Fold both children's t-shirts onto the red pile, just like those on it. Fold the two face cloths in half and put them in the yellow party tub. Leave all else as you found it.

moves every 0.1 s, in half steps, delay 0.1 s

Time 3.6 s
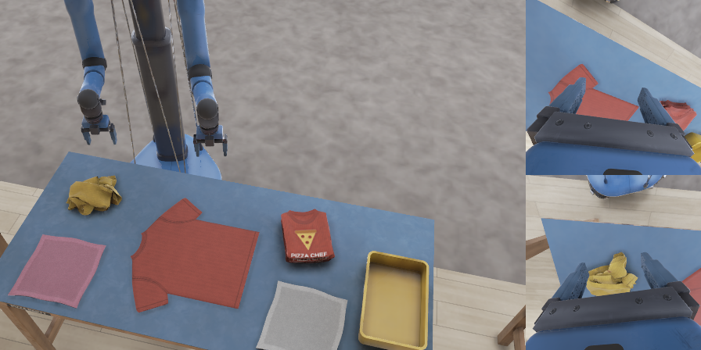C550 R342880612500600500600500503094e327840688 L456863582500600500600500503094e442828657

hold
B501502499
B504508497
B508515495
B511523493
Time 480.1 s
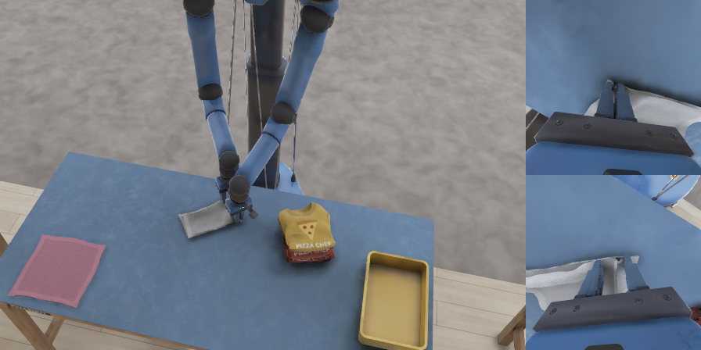C550 R471917568496600497592504538044e452839644 L482918544496600507413500451008e524828602

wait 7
R505502502
R515504503498500501500
R516510505
R508516502
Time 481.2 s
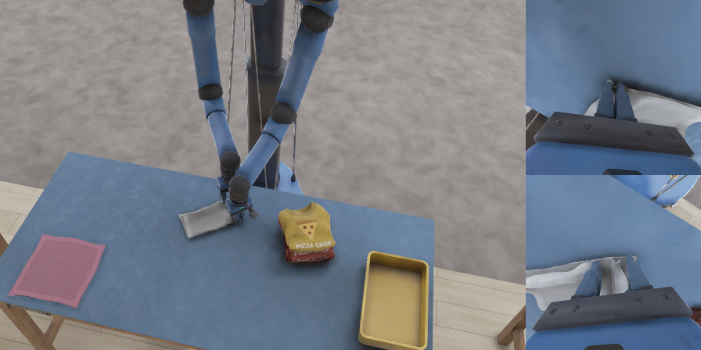C550 R473918568496600496592505538045e453839644 L482918544496600507413500451008e524828602

R503518501
R500514500
R498512501
hold
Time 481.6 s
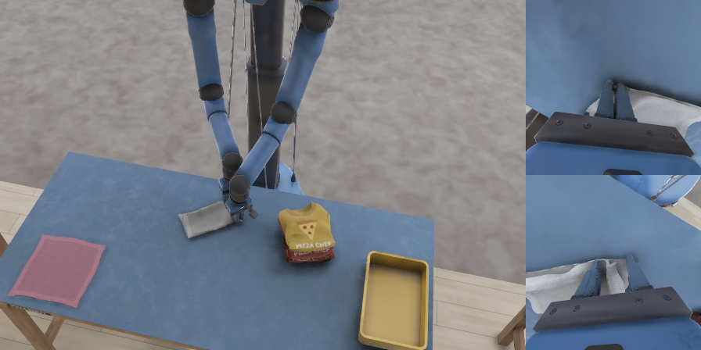C550 R474920568496600496592505538045e453839643 L482918544496600507413500451008e524827602

R498510501
R498508501
hold
hold
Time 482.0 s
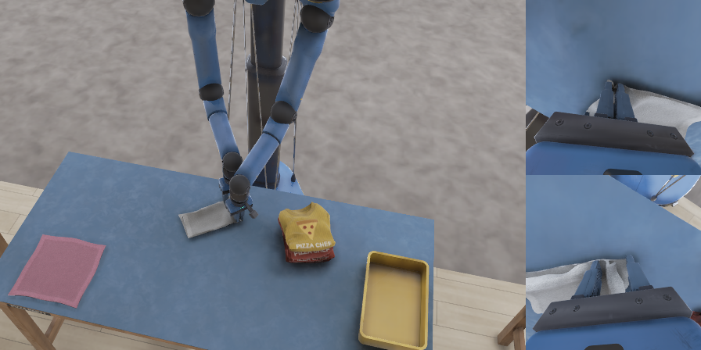C550 R474920568496600496592505538045e453839643 L482918545495600507413499451008e524828602

hold
hold
R498508501501500502500
hold
hold
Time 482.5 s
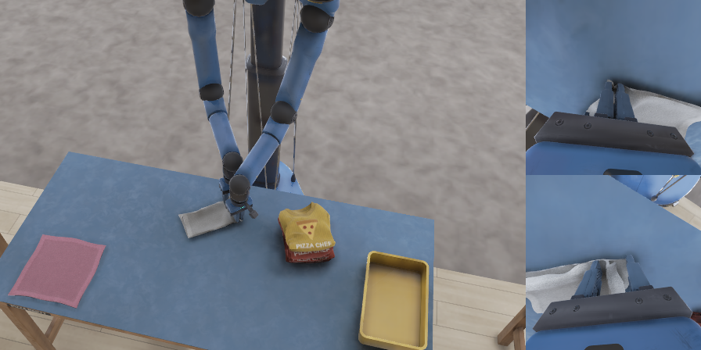C550 R474920568495600496592506538045e453839643 L482918545495600507413500451008e524828602

R498508501502500499492
hold
R498510501500500500500
hold
R499508503502500499492
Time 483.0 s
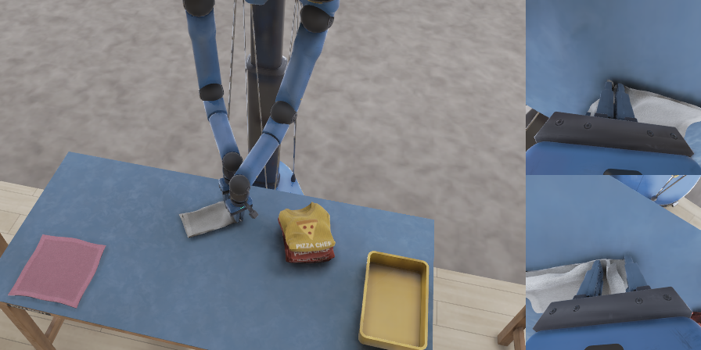C550 R474920568495600496592506538037e453839643 L482918545496600507413500451008e524828602

hold
R502508504502500499497
hold
hold
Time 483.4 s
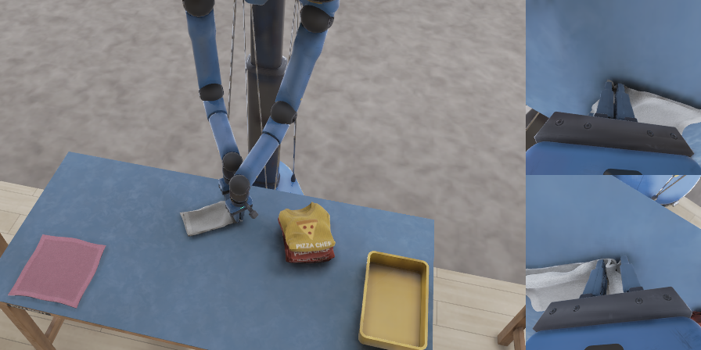C550 R474920568495600496592506538027e453839643 L482918544496600507413500451008e524828602

hold
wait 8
R500510504501500502492
R500508504498500505500
hold
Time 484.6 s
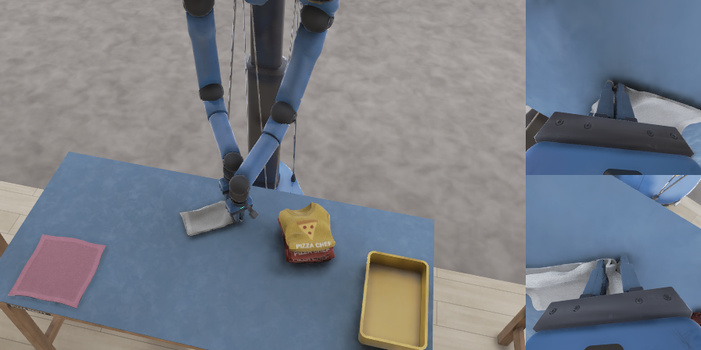C550 R474920568494600495592508538027e453839643 L482918544496600507413500451008e524828602

R499510503501500502500
R499508503503500501492
hold
R499510503502500499494
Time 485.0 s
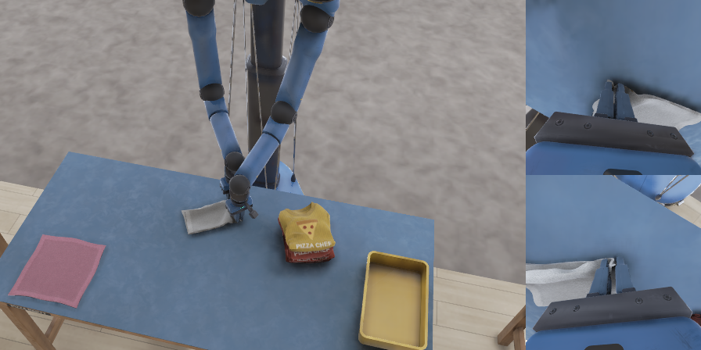C550 R474920568492600495592510538014e454839643 L482918544496600507413500451008e524828602

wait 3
R500510504502500499496
hold
hold
R500508504
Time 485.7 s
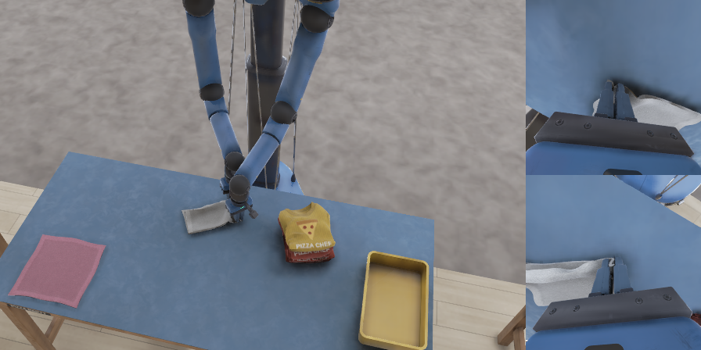C550 R474920568492600494592510538010e454839643 L482918544496600507413500451008e524828602

hold
R500510504502500499496
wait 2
R490496503502498499500 L496486497499504503500
R482480501500498500500 L491472496496508509500
R475464496498498501500 L485462494493512513500
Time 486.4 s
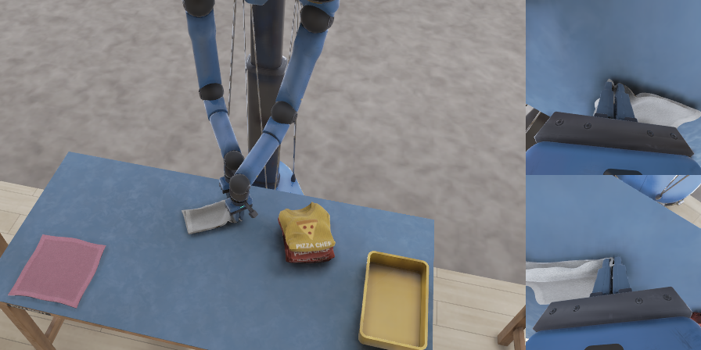C550 R473919568492600494592509538007e453839644 L481916544494600506412498453008e525828602

R472452490496498502500 L483454493493512513500
R468446488496496505497 L479448491492506511500
R468448488497494506500 L476450490493500508500
R467448486497492506500 L473450488497494506500
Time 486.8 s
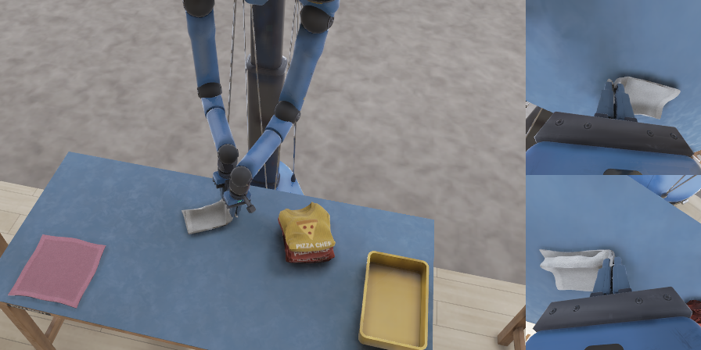C550 R467908565490599491591513540007e451840647 L477906542485599501410487458008e528831607

R467448482497492506500 L472450486497492506497
R466450480497492506500 L473450483497492506500
R468450479497492506500 L473450483498492508500
R472448479497492506500 L476450481498492508500
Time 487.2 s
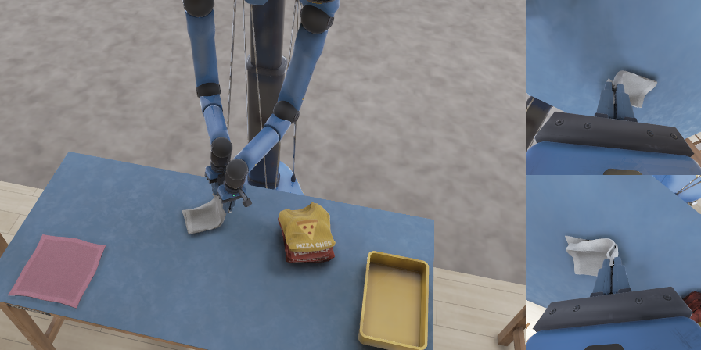C550 R459897561487598488587518545007e450840647 L471894539481598498413482453008e527831607

R473450476498492508500 L480450479497492506500
R477452474496490509500 L485450476497490506500
R480450472495488507500 L489452476495488507500
R480450468495486507500 L493452474495486507500
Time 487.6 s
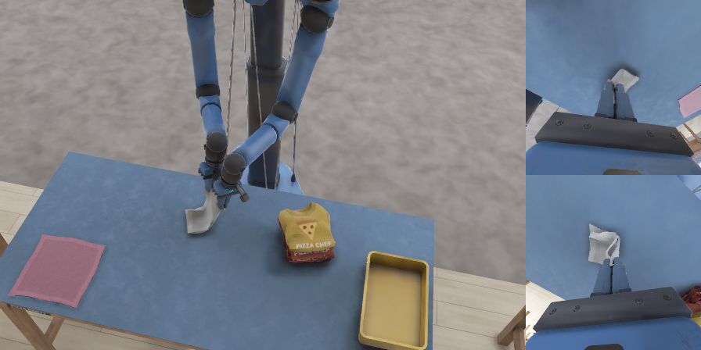C550 R454886556483597484583523551007e450839644 L467883534476597494418476448008e525829604

R482450467495484507500 L495450473494484506500
R483450464495484507500 L495450471494482506500
R483450461495484507500 L495452471495482507500
R482452459495484507500 L496452468495482507500
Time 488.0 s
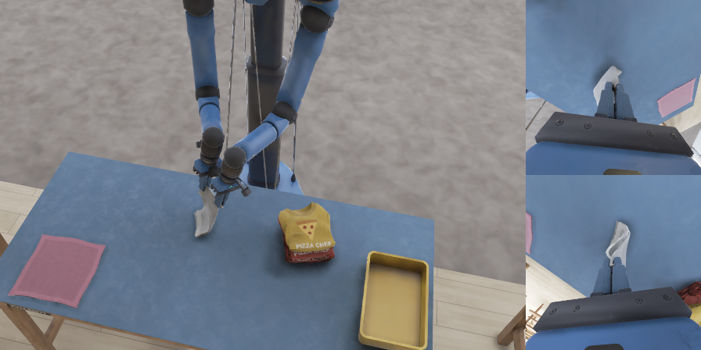C550 R450874548480595478575530559006e450838639 L465872528473595486426470440008e525828603

R484456459494484506500 L496454468495482507500
R486460458494482506500 L496458468494482506500
R489464456495482507500 L496464468494482506500
R493466454494482506500 L500466466494482506500
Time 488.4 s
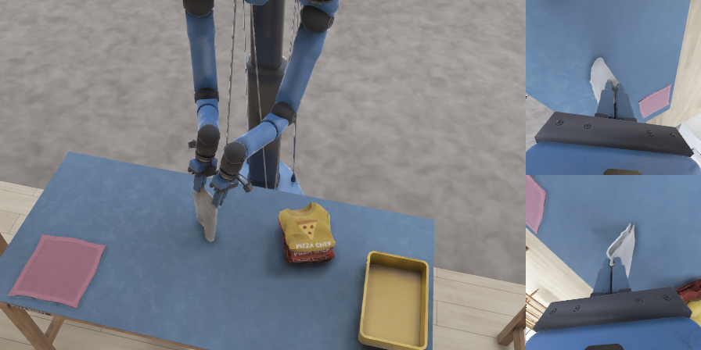C550 R446865538479593471565535567006e450835632 L465863521470593479436464432008e524826600

R499468453493482504500 L506468465496482505500
R504470450495482503500 L514470463495480503500
R511470446495480503500 L520472462495480503500
R518472445495480503500 L525474459495480503497
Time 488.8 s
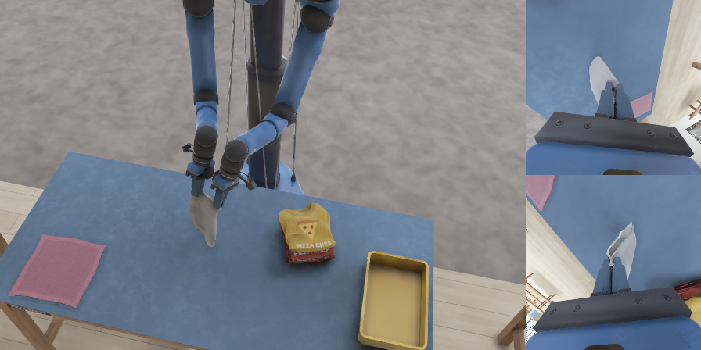C550 R446858527481592464554540574006e450832624 L467856513471591471448459425008e523824596

R521476443493480504500 L529474457495480503500
R523476442493480504500 L531476456495480503500
R523478442495482503500 L533480457495480503500
R523480442495482503500 L533482457493480504500
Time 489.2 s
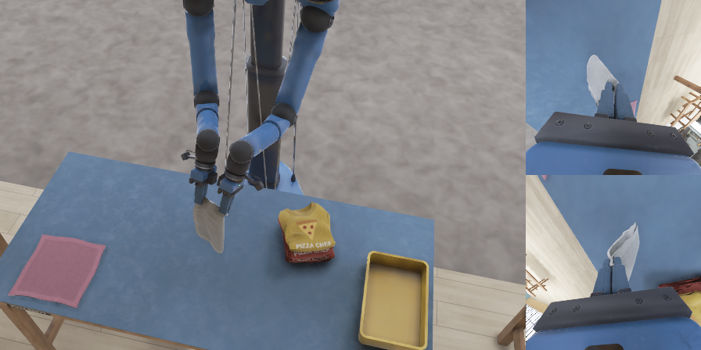C550 R451853514484589458542544579006e452826615 L473850503474589463461456420007e524822592

R524484444495480503500 L530484454493482504500
R522486445495484503500 L527486453495484503500
R520486446495488503500 L526486456496488502500
R522488445494490501500 L527488453496490502500
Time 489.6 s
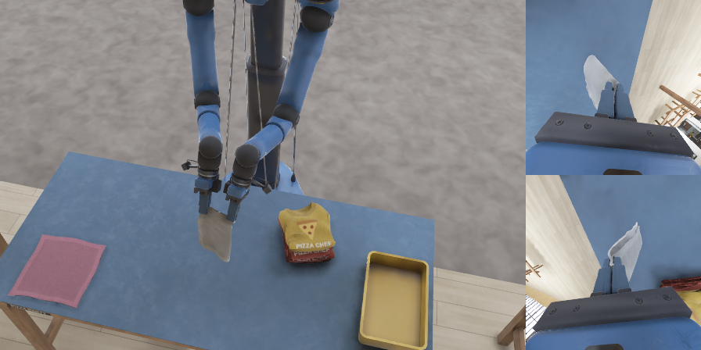C550 R456850501488588453531548582006e453819606 L480847493477587457472451417007e525819588

R522490445494490501500 L526490452496490502500
R522490445496490500500 L526490452494490501500
R525490445496492500500 L526490452494490501500
R524492448495492503500 L524492453496492502500
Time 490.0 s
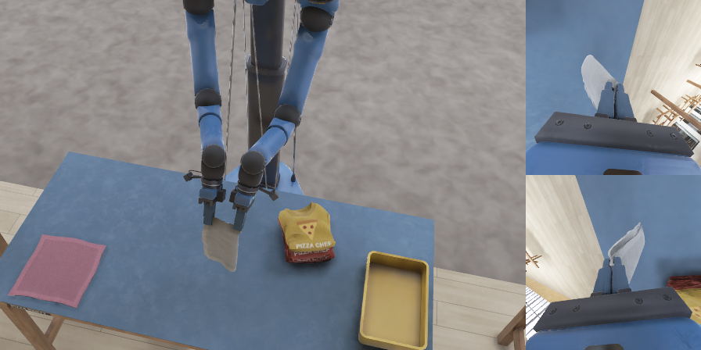C550 R461848488491586450525551582006e455811598 L486845482480585452478448417007e527815583

R521494452496492502500 L524494457496492502500
R518496463496494500500 L518496467496494500500
R512496475496496500500 L511498478497494499500
R506498490 L506498490498496501500
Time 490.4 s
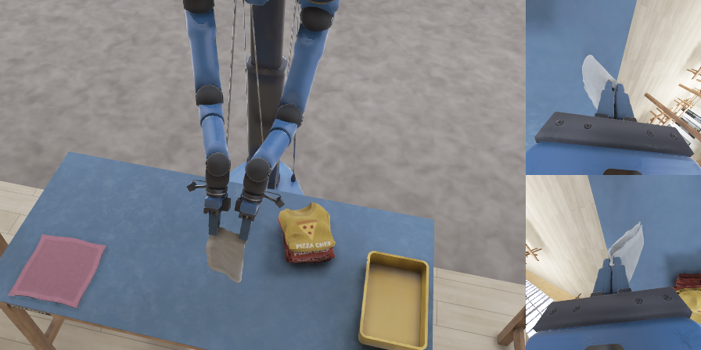C550 R466847479493584447521553582006e458800590 L490844473482584449483446417007e528810577

R502496499500498500500
hold
R498498501
hold
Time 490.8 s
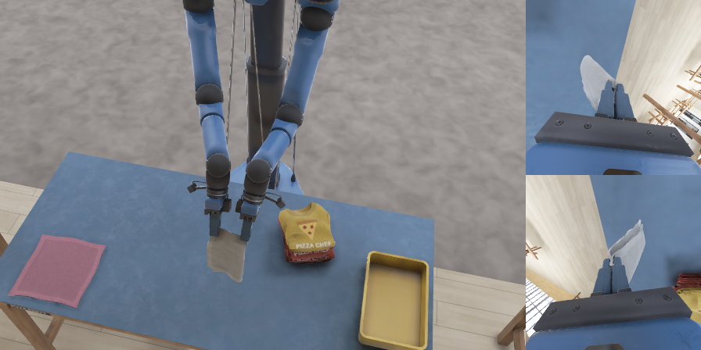C550 R466846478493584447520554582006e458797588 L491844472482584449484446417007e528809577

R500500500
hold
hold
hold
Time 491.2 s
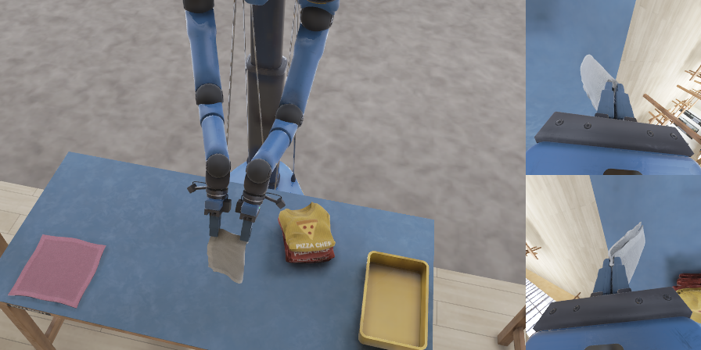C550 R466847478493584447520553582006e458797588 L491844472482584449484446417007e528809577

hold
hold
hold
hold
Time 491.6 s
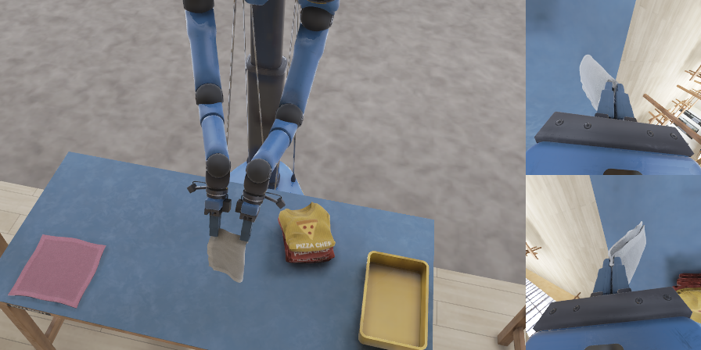C550 R466847478493584447520553582006e458797588 L491844472482584449484446417007e528809577

hold
R506488503496500502500 L506488503498500501500
R512476505494500501500 L510476506496500502500
R515472506494500501500 L513472507494500501500
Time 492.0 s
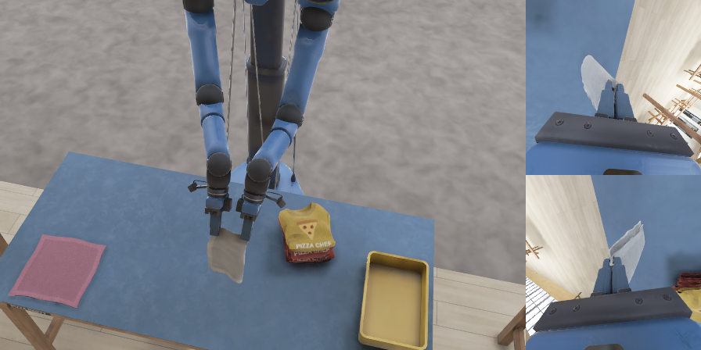C550 R467845478493584445520555581006e458798589 L491842473481583448484445418007e528810577

R513474507495500503500 L513474507
R508484502 L507486505498500501500
hold
hold
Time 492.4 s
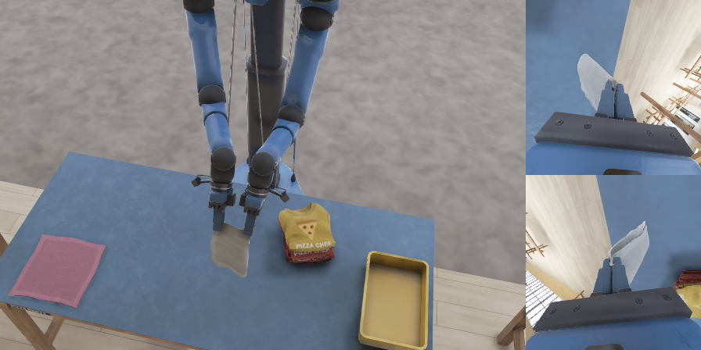C550 R469841479492582443519557580006e460801591 L493838474481582446484443419007e529811578

R498500501
L500498500
hold
hold
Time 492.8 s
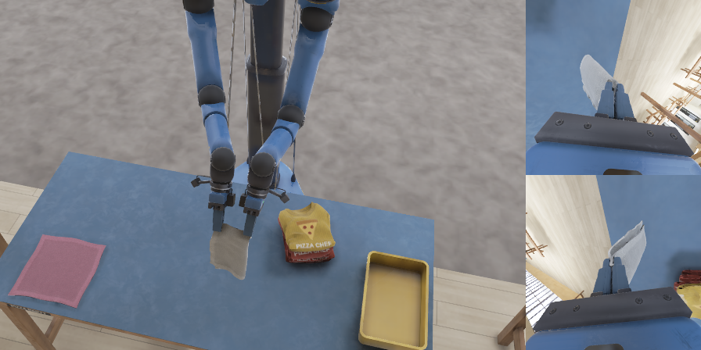C550 R469841479492582443519557580006e460801591 L493838474481582446484443419007e529812578

hold
hold
B500501500
B501505500
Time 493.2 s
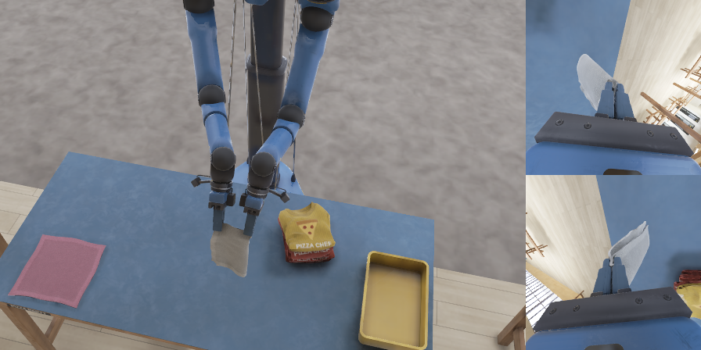C550 R469841479492582443519557580006e460801591 L493838474481582446484443419007e529811578

B502511500
B502518500
B503525500
B504532500
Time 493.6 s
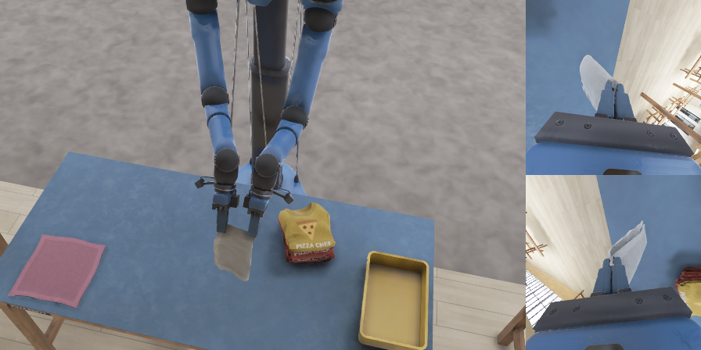C550 R474841477492582443520557580006e464801589 L498838472481582446483443419007e534811577

B505538499
B506544499
B506549499
B507553500
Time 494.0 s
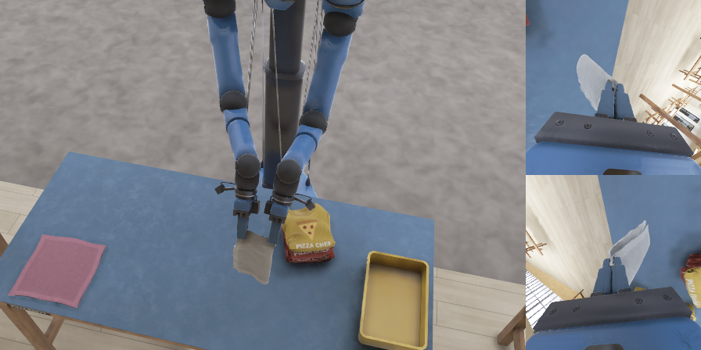C550 R491841471492582443520557580006e479801584 L515838466481582446483443419007e549811571

B507556500
B508560499
B508563499
B509565499
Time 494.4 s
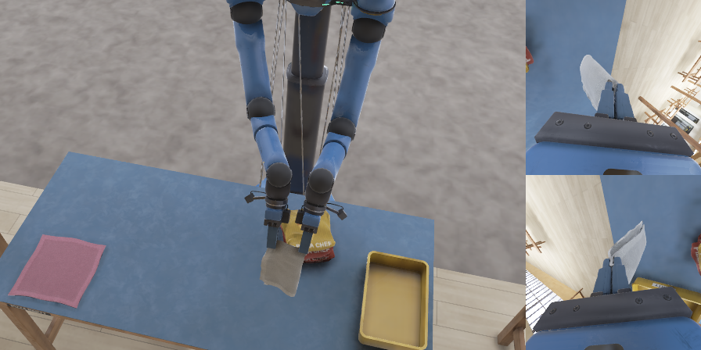C550 R515841462492582443520557580006e503801575 L539838457481582446483443419007e573811562

B509566500
B509567499
B508567499
B508566499
